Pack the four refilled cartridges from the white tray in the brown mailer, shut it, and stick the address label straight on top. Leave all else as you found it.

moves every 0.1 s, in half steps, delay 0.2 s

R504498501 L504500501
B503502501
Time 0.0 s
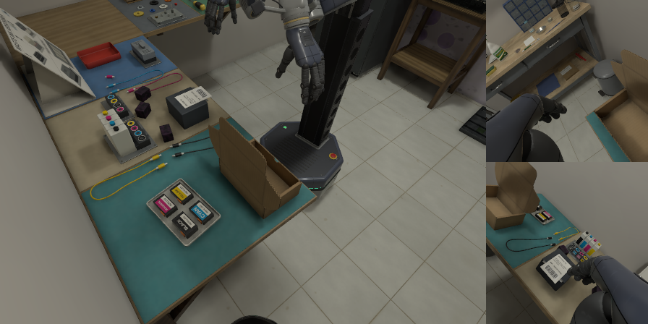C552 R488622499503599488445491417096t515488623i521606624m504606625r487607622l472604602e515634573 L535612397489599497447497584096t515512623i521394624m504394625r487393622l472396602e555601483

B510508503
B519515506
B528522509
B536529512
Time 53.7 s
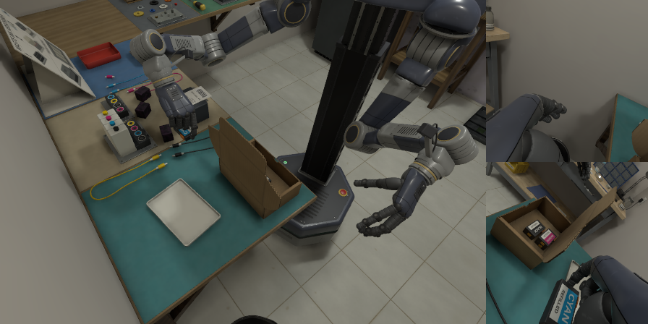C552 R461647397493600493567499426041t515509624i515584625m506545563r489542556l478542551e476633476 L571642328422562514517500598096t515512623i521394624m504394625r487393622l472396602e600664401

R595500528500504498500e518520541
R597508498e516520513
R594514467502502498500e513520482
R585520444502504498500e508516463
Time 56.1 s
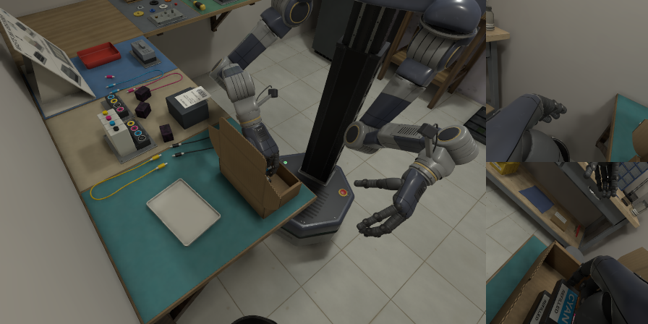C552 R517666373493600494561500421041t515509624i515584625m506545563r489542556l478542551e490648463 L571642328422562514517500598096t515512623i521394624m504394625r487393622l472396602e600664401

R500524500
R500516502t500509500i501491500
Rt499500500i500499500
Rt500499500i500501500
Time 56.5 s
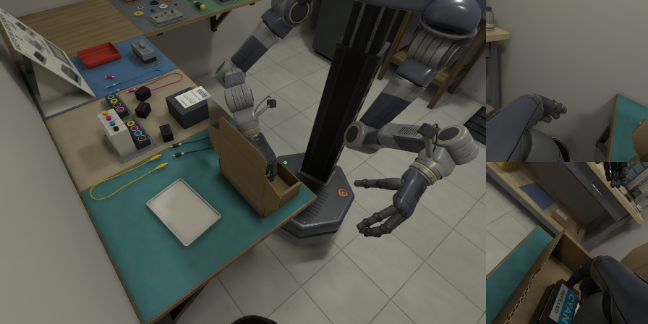C552 R517673373493600494561500420041t515509624i515584625m506545563r489542556l478542551e493651465 L571642328422562514517500598096t515512623i521394624m504394625r487393622l472396602e600664401

Rt500498500i500503500
Rt501497500i500504500
Rt500495500i500505500m500499503r500499502l500499501
Rt500497500m500499506r501497503l501497503
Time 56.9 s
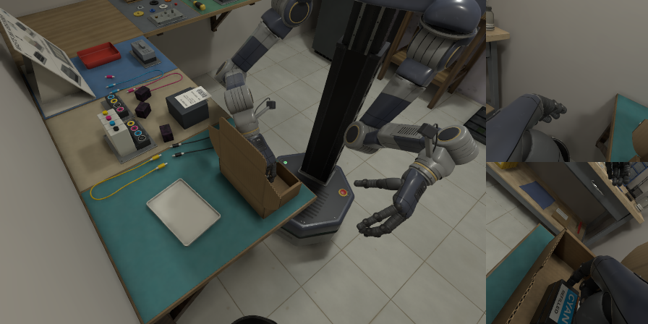C552 R517674373493600494561500420044t515506624i515586625m506545563r489542556l478542551e493651466 L571642328422562514517500598096t515512623i521394624m504394625r487393622l472396602e600664401

Rm500500506r500499506l500499504
Rm500500506r500499504l501499503
Rm500500505l501499505
Rm500500504r500500502
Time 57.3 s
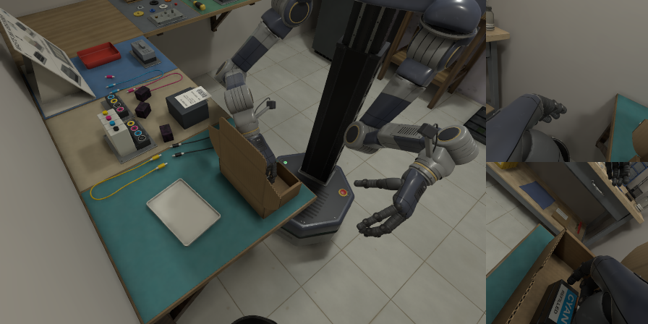C552 R517674373493600494561500420050t515503624i515591625m506544568r490540559l478540553e493651465 L571642328422562514517500598096t515512623i521394624m504394625r487393622l472396602e600664401

Rr500500502l500500504
Rr500500502l500500502
Rm500500501r500500502
Rr500500502
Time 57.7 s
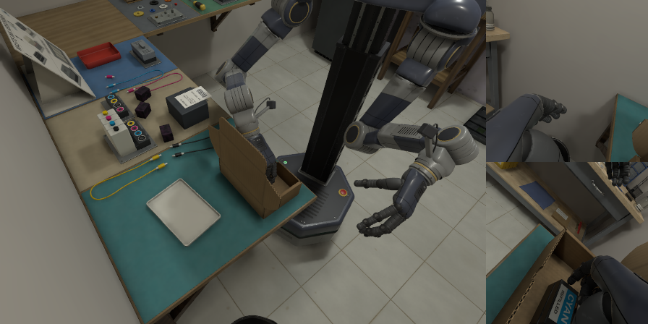C552 R517674373493600494561500420050t515503624i515591625m506544574r490540563l478539559e493651465 L571642328422562514517500598096t515512623i521394624m504394625r487393622l472396602e600664401

R500500500r500500502
hold
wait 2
R503476505e486488496
R507450505
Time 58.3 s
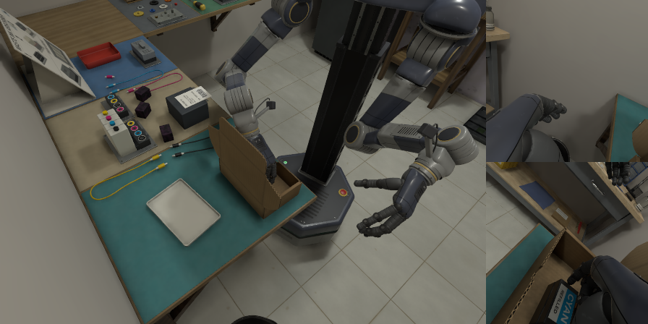C552 R517674373493600494561500420050t515503624i515591625m506544574r490540566l479539559e493651465 L571642328422562514517500598096t515512623i521394624m504394625r487393622l472396602e600664401

R507426509500506500500
R508414511500512498500t500504500i500495500
R508428513500524500500t500512500i500487500
R506452515500534500500i500487500
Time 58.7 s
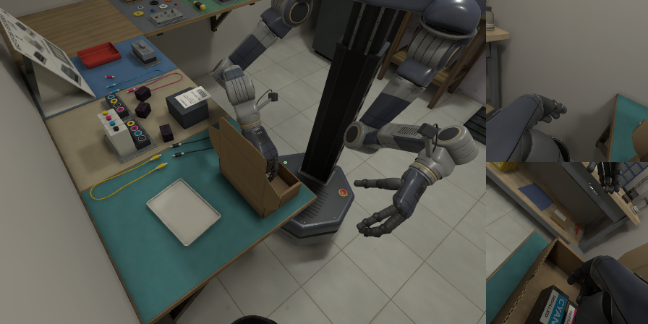C552 R517665374492600494559500419050t515503624i515591625m506544574r490540566l479539559e489648463 L571642328422562514517500598096t515512623i521394624m504394625r487393622l472396602e600664401

R502466514500538500500t500511500i500488500
R500470514500538500500t500509500i500488500
R502472512500536500500t500509500i500489500e494488489
R502472512500536500500t500509500i500495500
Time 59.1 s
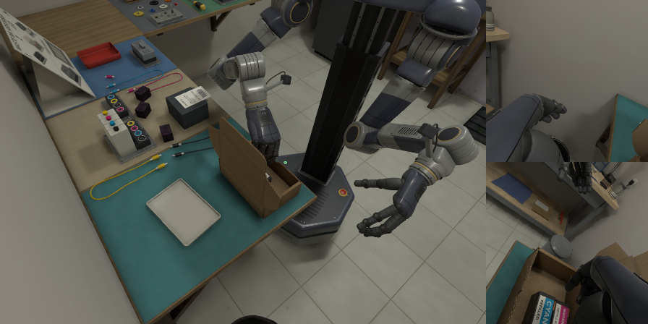C552 R518652377492600496536499407028t515516624i515575625m506544574r490540566l479539559e488645461 L571642328422562514517500598096t515512623i521394624m504394625r487393622l472396602e600664401

R502472514500538500500t501500500i500498500
R502472514502538500500t501505499i501492499m500500499r500500499l500500499
R502474512502534500500t500501500i500499500m500499500r500501500l501500500
R502476510500528500500t500508499i501494499m500500499r500500499l500500499
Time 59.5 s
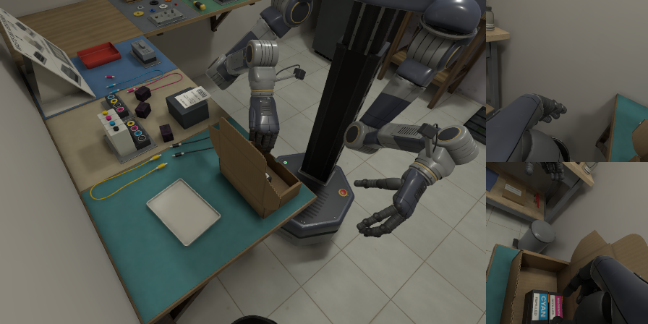C552 R518647379491600498512499401017t515524625i515568625m506544574r490540566l479539559e487643458 L571642328422562514517500598096t515512623i521394624m504394625r487393622l472396602e600664401

R503482508500522500500t500502500i500503500m500500501r500500501l500500501
R501488506500516500500t500501500
R501494504i499503501
hold
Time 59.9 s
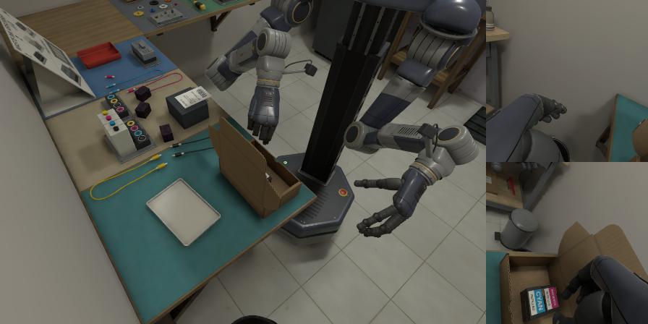C552 R519642381491600500490500401009t515529624i516563625m506543574r490540566l478539559e486640453 L571642328422562514517500598096t515512623i521394624m504394625r487393622l472396602e600664401

hold
hold
hold
B498506497
B495516491
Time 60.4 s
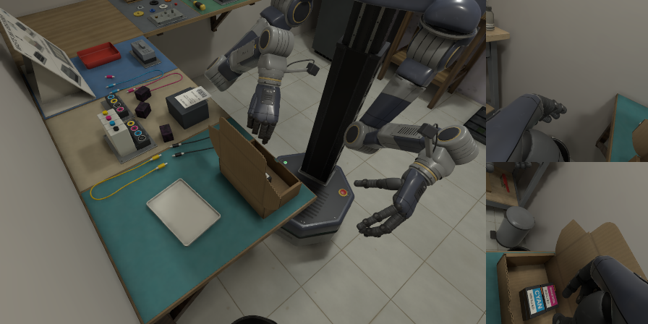C552 R519641382491600501487499401012t515528624i515566626m506544575r490540566l478539560e486640452 L571642328422562514517500598096t515512623i521394624m504394625r487393622l472396602e600664401

B492527484
B489537478
B487547473
B485554469
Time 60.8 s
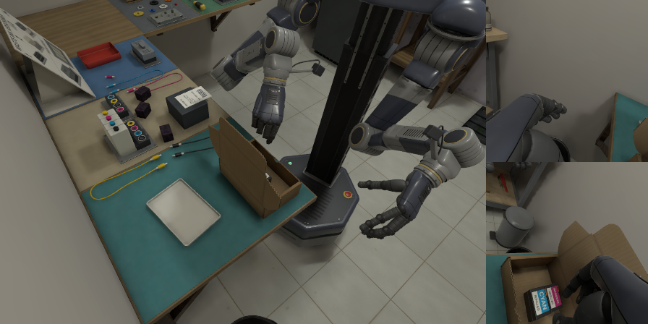C552 R523641382492600501483499401012t515528624i515566626m506544575r490540566l478539560e492640453 L574642326423562517521500598096t515512623i521394624m504394625r487393622l472396602e605664399

B484559466
B483561463
B483563462
B483562464
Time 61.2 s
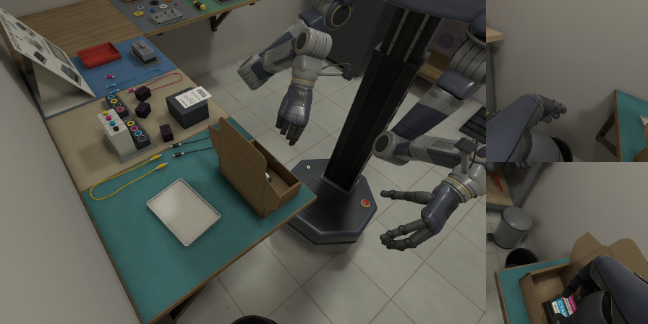C552 R540641380492600502474499403012t515528624i515566626m506544575r490540566l478539560e514640454 L585642320425562524530500595096t515512623i521394624m504394625r487393622l472396602e621664390

B483559466
B485553468
B487547472
B489538478
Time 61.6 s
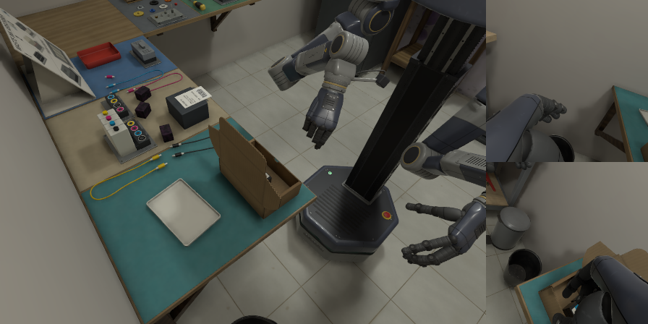C552 R557641377492600503463499407012t515528624i515566626m506544575r490540566l478539560e540640453 L596642312428561532540499591096t515512623i521394624m504394625r487393622l472396602e639664378

B491528484
B495517490
hold
R497500506500500500500
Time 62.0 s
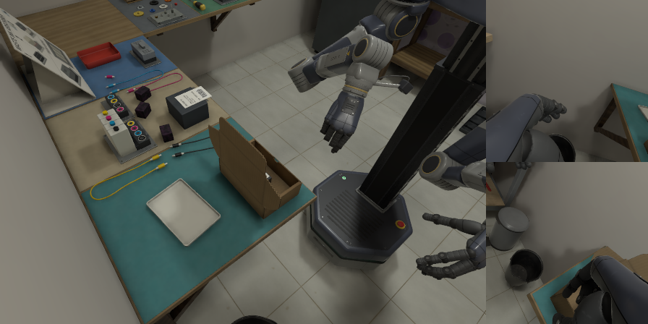C552 R567641374492600503458500409012t515528624i515566626m506544575r490540566l478539560e556640451 L601643306430561537546499589096t515512623i521394624m504394625r487393622l472396602e650664369

hold
R502498502
hold
hold
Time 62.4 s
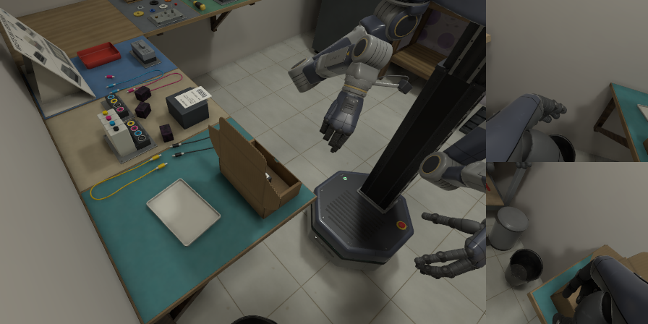C552 R566641374492600503457500410012t515528624i515566626m506544575r490540566l478539560e557640451 L600642307430562537546500589096t515512623i521394624m504394625r487393622l472396602e650664368

hold
hold
hold
R502502502 L502502502
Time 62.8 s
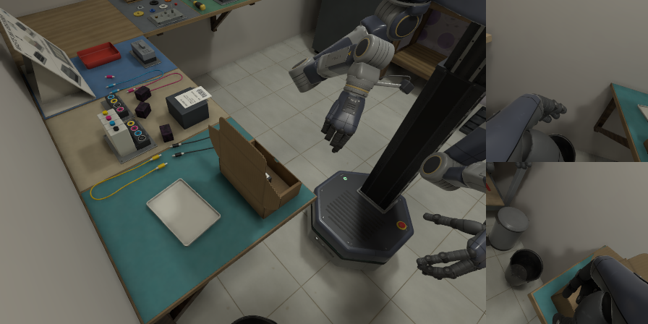C552 R567641374492600503458500409012t515528624i515566626m506544575r490540566l478539560e557640451 L601642307430561537546500589096t515512623i521394624m504394625r487393622l472396602e650664368

R502512500e500512500 L502512500e500512500
R502524500e500526500 L502524500e496526497
R502534502e498538498 L502534502e496536497
R502544502e502544502 L502544502e502542502
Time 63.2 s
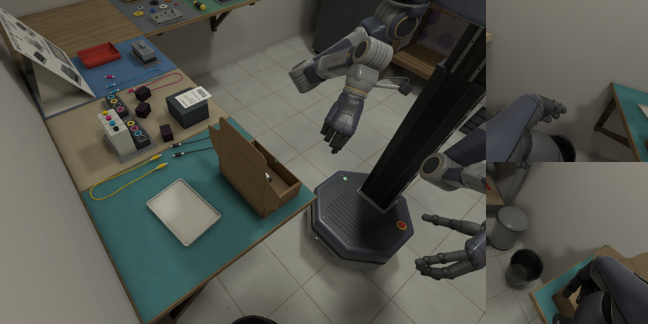C552 R567643374492600503458500409012t515528624i515566626m506544575r490540566l478539560e557641451 L601645307430562537546500589096t515512623i521394624m504394625r487393622l472396602e651665368

R502550500e505548505 L502550502e507546505
R502548500e503546505 L502548502e508544503
R502542502e502542502 L502542500e502542500
R500540502e500542500 L500540500e498540500
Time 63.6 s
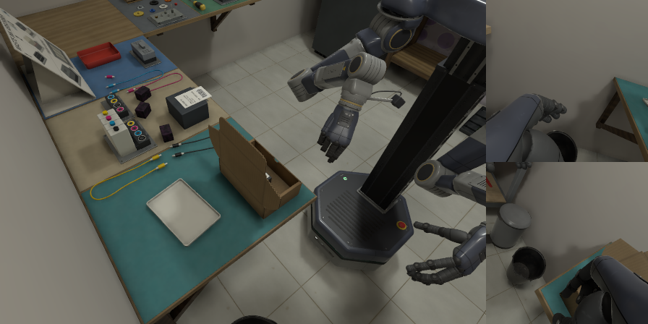C552 R567654374492600503458500409012t515528624i515566626m506544575r490540566l478539560e558650451 L601655307430562537546499589096t515512623i521394624m504394625r487393622l472396602e652674369

R500540502e500542500 L500540502e498540500
R502540502e500542500 L502540502e500542500
R502540502e500540500 L502540500e498540500
R502538500e500540500 L502538500e498540500
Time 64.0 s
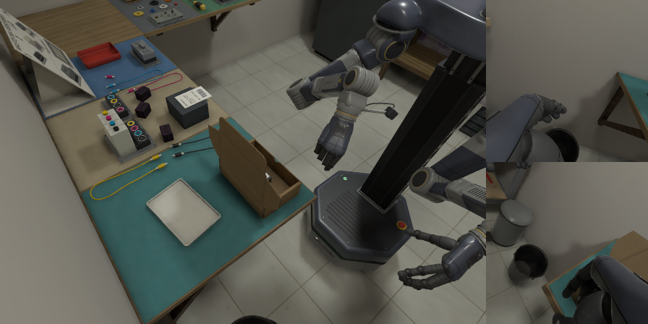C552 R566663374492600503458500409012t515528624i515566626m506544575r490540566l478539560e558660452 L601664307430562537546500589096t515512623i521394624m504394625r487393622l472396602e652683369

R502538500e500540498 L502538502e498540500
R502540500e500540500 L502538502e498540500
R502538502e500540500 L502538502e498540498
R502536502e498540500 L502538500e498540498
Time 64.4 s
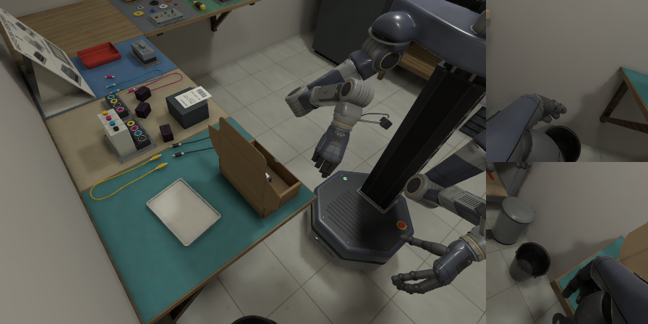C552 R567672374492600503458500409012t515528624i515566626m506544575r490540566l478539560e558669452 L601673307430561537546500589096t515512623i521394624m504394625r487393622l472396602e652692369

R502538500e498540498 L502538500e498540498
R502534500e497536495 L502532500e493538495
R500522500e493526493 L502522502e487530492
R500508502 L502510502
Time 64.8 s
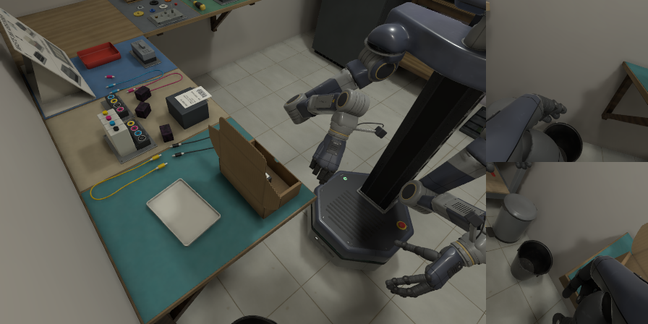C552 R567680374492600503458500409012t515528624i515566626m506544575r490540566l478539560e558677452 L601682307430562537546500589096t515512623i521394624m504394625r487393622l472396602e652701369

R502502502
hold
hold
L500500500
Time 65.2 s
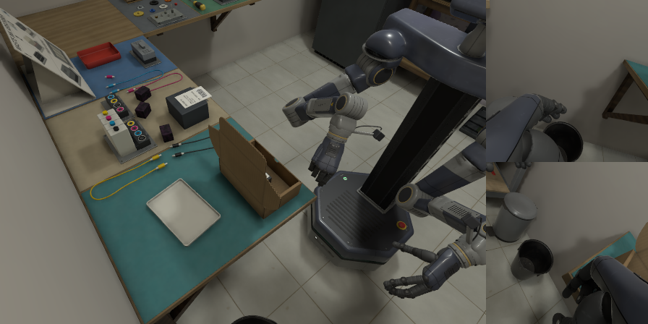C552 R567682374492600503457500409012t515528624i515566626m506544575r490540566l478539560e557681451 L601683307430561537546500589096t515512623i521394624m504394625r487393622l472396602e650705368

hold
Li499500500m500504500
Li498500500m500524497r500516501l500505502
Li496500500m501550480r500543492l502529507
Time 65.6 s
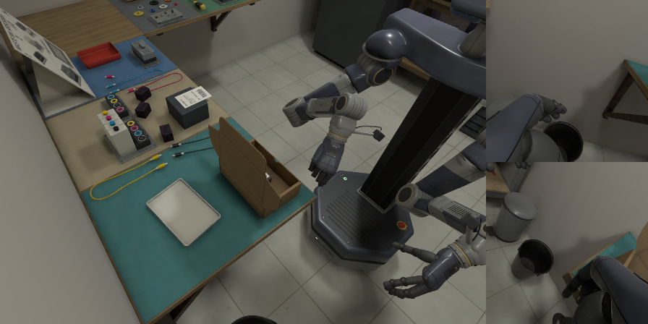C552 R567682374492600503458500409012t515528624i515566626m506544575r490540566l478539560e557681451 L601684307430562537546500589096t515512623i521394624m504394625r487393622l472396602e650705368

Li495500500m502554456r502561465l506557491
Lm502532457r503546448l507557463
Lm501511475l504531455
Ll500506469
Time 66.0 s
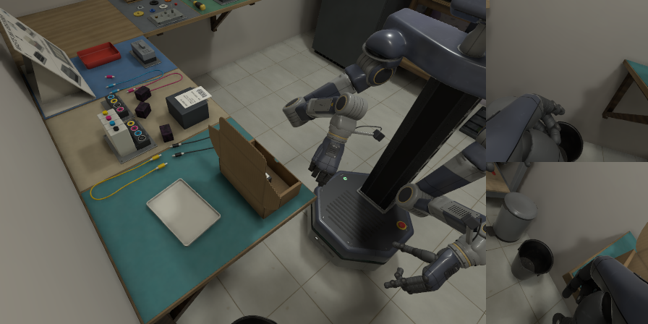C552 R567682374492600503458500409012t515528624i515566626m506544575r490540566l478539560e557681451 L601684307430562537546500589074t515512623i516395624m505452592r489451599l476444602e650705368

Lm500501495l500500490
R500498500 Lt500498501i500502501m500500496r500499496l501499496
R490486502496502499500 L489488508t500490501i500511501
R475468504492506497500 L473472516502502502500t500488501i500512501
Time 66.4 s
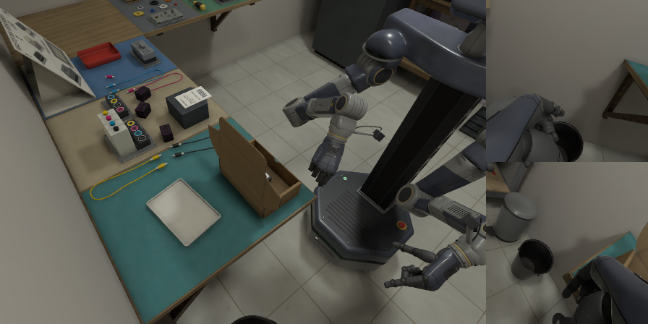C552 R567682374492600503458500409012t515528624i515566626m506544575r490540566l478539560e557681451 L601684307430562537546500589071t515512623i515396624m506456576r490461570l478462562e650705368

R456450508487510494500 L456456524t500487501i500511500l500500499
R444436510483512491500 L443444530501504504500i500510500
R435428513479514491500 L434436535501504504500i500511500
R431422512479516491500 L432432538501504504500t500497498i500511500
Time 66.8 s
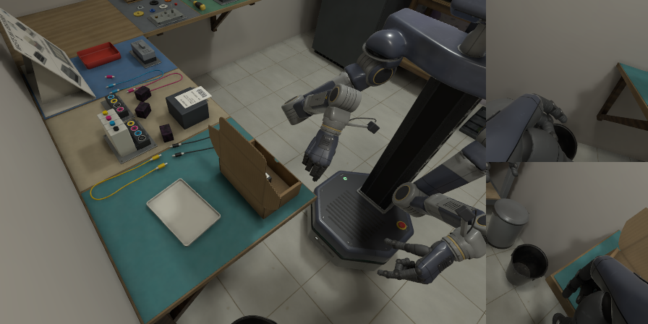C552 R559674375495600497453495412012t515528624i515566626m506544575r490540566l478539560e556679452 L594677310430560538547499588049t515498627i515411626m506456574r490460567l479461560e646703367

R431422512479516491500 L430430538501504504500t500492499i500511499
R431422512479516491500e480468509 L430428538503504505500t500490500i500512500
R431422512477518489500e480466509 L430428538503504505500t500489500i500510500
R431420512477518489500 L432430536501504506500t500489500i500504500
